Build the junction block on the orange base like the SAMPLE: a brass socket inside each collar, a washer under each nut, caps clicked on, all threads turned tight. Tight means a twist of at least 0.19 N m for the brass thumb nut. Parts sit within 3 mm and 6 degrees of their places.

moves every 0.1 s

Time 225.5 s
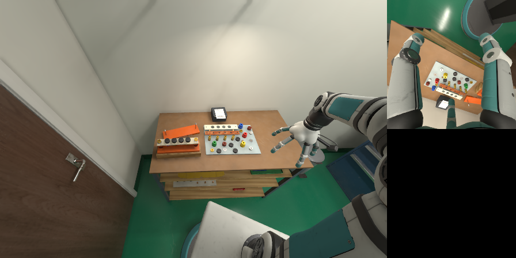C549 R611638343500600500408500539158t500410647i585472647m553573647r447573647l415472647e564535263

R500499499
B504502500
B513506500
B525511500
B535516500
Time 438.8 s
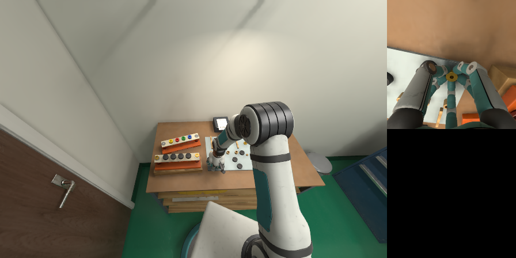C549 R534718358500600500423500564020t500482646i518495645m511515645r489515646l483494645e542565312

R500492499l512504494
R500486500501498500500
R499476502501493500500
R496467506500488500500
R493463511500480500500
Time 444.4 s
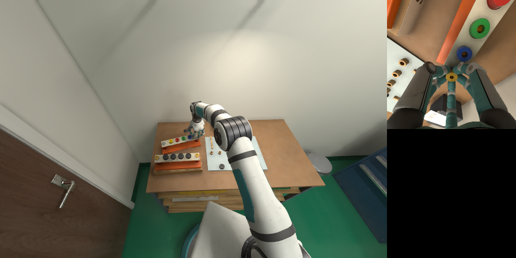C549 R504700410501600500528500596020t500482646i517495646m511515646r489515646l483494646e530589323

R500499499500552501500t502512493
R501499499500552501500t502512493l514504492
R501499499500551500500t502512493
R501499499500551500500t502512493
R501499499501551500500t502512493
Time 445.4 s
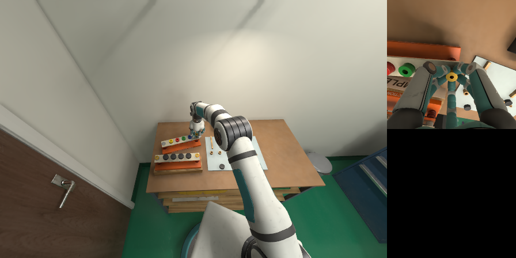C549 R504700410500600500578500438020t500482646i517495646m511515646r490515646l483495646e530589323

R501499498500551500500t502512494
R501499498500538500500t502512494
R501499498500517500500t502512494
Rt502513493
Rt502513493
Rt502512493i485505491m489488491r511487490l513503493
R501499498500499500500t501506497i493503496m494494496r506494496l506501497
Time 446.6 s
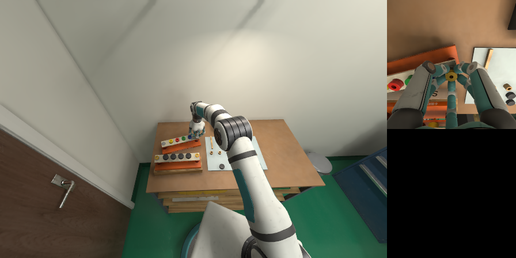C549 R504700410500600500567500426024t500480646i519495646m512516646r489516646l481493646e530589323

R500499499500451500500t500496500i503498500m503503500r498503500l497500500
R500499499500449500500i503498500m502502500
R501498499500449501500l497499500
R501498499500449501500m501501500r499501500l498499500
R501498499501448500500t500499500r499501500
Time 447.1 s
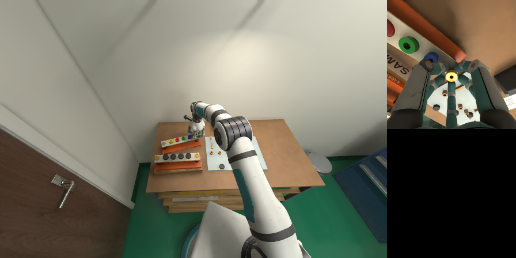C549 R504700410500600500599500511031t500476646i522493646m514519646r487519646l478493646e530589323

R500499498501448500500i501500501m501501501l499499501
R500499498500449500500m500501501l499500501
R501499498500449500500
R501499499500449500500
R501498499500449500500
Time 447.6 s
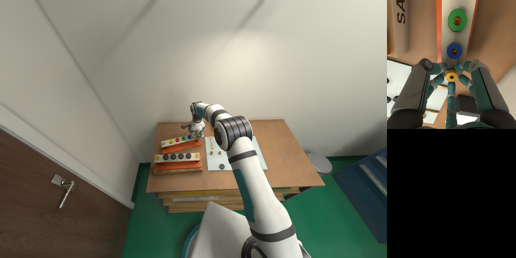C549 R504700410500600500546500589033t500475646i524492647m514520647r486520646l476492647e530589323

R500499498500449500500
R500498499500449500500
R500498499500449500500
R501499499500448500500
R501499498500448500500
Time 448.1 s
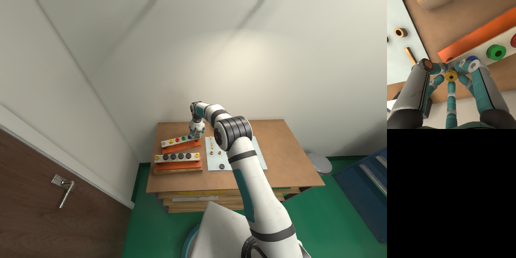C549 R504700410500600500461500592033t500475646i524492647m514520647r486520646l476493647e530589323

R501499498500449500500
R500498499501449500500
R500498499501449500500
R500498498500449500500
R501499498500449500500
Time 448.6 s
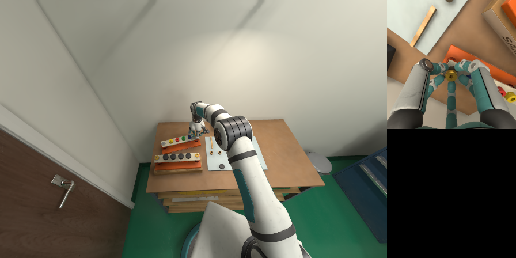C549 R504700410500600500401500510033t500475646i524492647m514520647r486520646l476493647e530589323

R501499499500449500500
R501499499500449500500
R501499498500448500500
R500498498500448500500
R500498499501449500500
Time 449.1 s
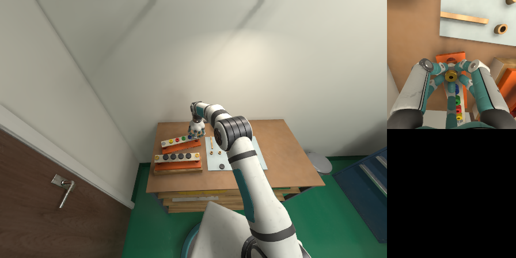C549 R504700410500600500436500423033t500475646i524492647m514520647r486520646l476493647e530589323

R501499499501449500500
R501499498500449500500
R501499498500455500500
R500499499500475500500
R500498499500492500500
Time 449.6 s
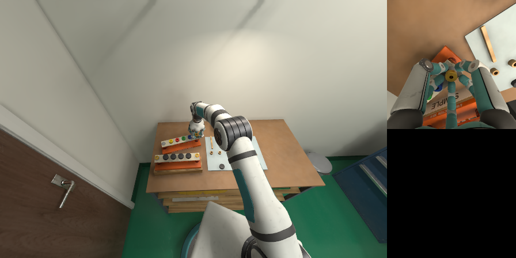C549 R504700410500600500509500400033t500475646i524492647m514520647r486520646l476493647e530589323

hold
hold
hold
R501499499500502500500i499500500m499499500l501500500
R501499499500503500500t500503501i496501500m497496500r502497501l505501500
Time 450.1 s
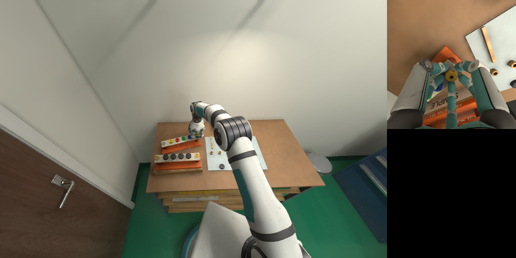C549 R504700410500600500510500400032t500475646i523492647m514519647r486520646l477493647e530589323

R501499498501505500500t500504501i495502500m497496500l505502500
R501498498501509500500t500505500i495502500m497495500r502496500l506502500
R500498499500516500500t500506500i494502500m497496500r503495500l505502500
R500499499500524500500t500503499i496501498m498497498r502496498l504501498
R501499498500535500500t500506496i491503494m494493494r505493495l509502494
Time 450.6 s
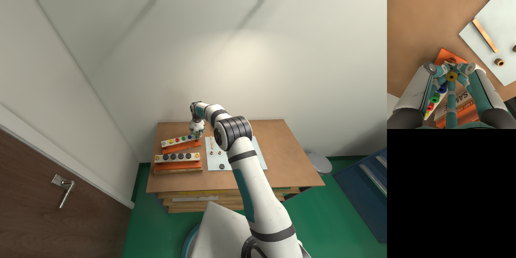C549 R504700410500600500479500402022t500481647i518494647m512515647r489516647l482495647e530589323

R501499498500545501500t500510494i486505491m490488491r509488492l515504491
R501499498500550501500t500512493i483506490m488486490r510486490l518505489
R500498498500551500500i484506491l518504490
R500498499500551500500
R500498499500550500500i485506491r510487491
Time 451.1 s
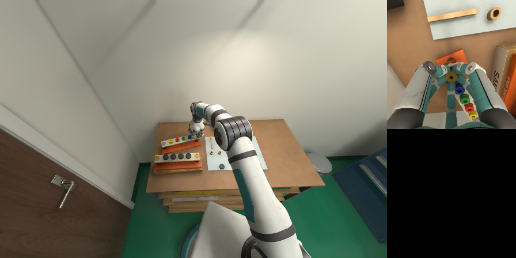C549 R504700410500600500413500451020t500482646i517494646m511514646r489514646l482495646e530589323

R501498499500550500500
R501498499500551500500
R501498499500551500500
R501498498500551500500
R501498498500551500500
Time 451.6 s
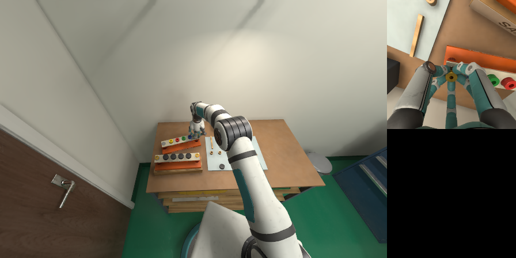C549 R504700410500600500415500552020t500482646i517494646m511514646r489515646l483495646e530589323

R501498499500551500500m488488490l518502490
R501498498500551500500
R501498498500550500500
R501498498500550500500
R501498498500551500500
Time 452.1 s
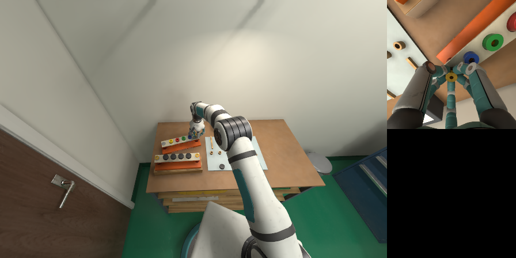C549 R504700410500600500494500600020t500482646i517495646m511514646r489514646l483494646e530589323

R501498498500551500500
R501498498501551500500
R501498498501551500500
R501498498500551500500
R501498498500551501500r511488491l517504490
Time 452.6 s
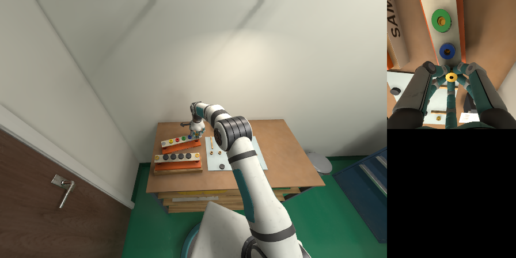C549 R504701410500600500579500562020t500482646i517495646m511514646r489514646l483494646e530589323

R501498498500550501500
R501498498500550500500
R501498498500551500500
R501498498500551500500
R501498498500551500500
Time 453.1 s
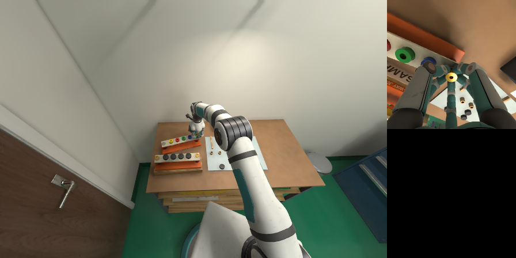C549 R504701410500600500596500471020t500482646i517495646m511514646r489514646l483494646e530589323

R500498498500551500500
R500498498500551500500
R500498498500550500500
R501498498500537500500
R501498498500517500500
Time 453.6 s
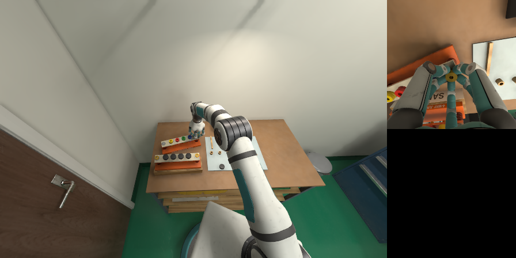C549 R504701410500600500545500411020t500482646i517495646m511514646r489514646l483494646e530589323

hold
hold
R500498498500498500500t500508496i489503494m492491494r508492494l512503494
R500498498500495500500t500502499i497501499m498497499r503498499l504501499
R500498498500487500500t500499500i501500500m500501500r500501500l499500500
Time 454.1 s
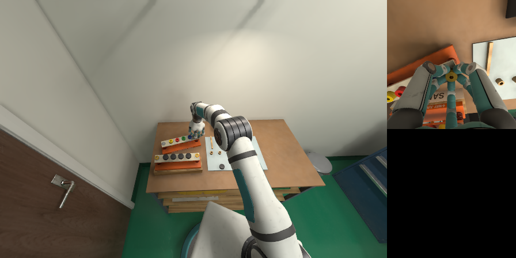C549 R504701410500600500547500412021t500481646i518495646m511515646r489515646l483494646e530589323

R501498499500478500500r500501500
R501499499500466500500t500500499i500500499m500500499r500501499l499500499
R501499499501455500500t500499499i500499499m501500499r500501499
R500498499501450500500t500497500i502498500m503502500r498503500l497499500
R500498498500449500500t500496500i503498500m503503500l497499500
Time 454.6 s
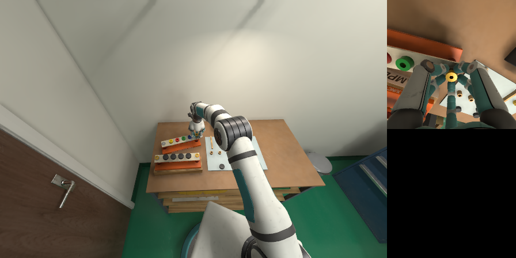C549 R504700410500600501596500471027t500478646i520494646m513517646r487517646l480493646e530589323

R501499498500448500500t500498500i502499500m502502500
R501499499500448500500t500499500i502499500m501502500l498500500
R501498499500449500500i502499500r499501500l498500500
R500499498500449500500t500499501
R500499498500449500500m500501501r499501501
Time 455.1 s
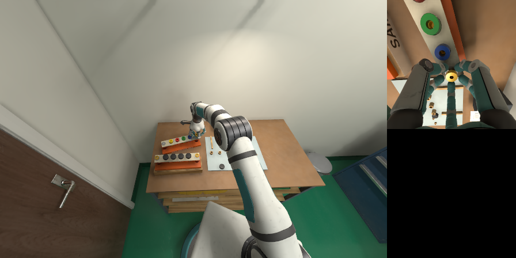C549 R504700410500600500584500555032t500476646i523492646m514519646r486519646l477493646e530589323

R501498499500449500500i501500501
R501498499500449500500
R501499499500449500500
R500499498500448500500
R500499498500448500500
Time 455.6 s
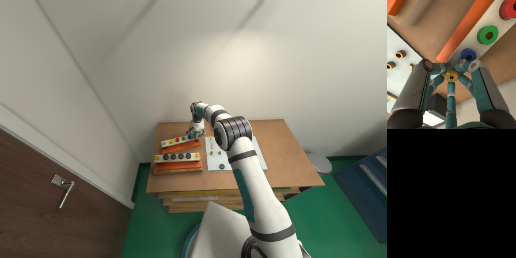C549 R504701410500600500491500600033t500475647i524492647m514520647r485520647l476493646e530589323

R500498499500449500500
R501498499500449500500
R501498499500449500500
R501499498501449500500
R500499498501449500500
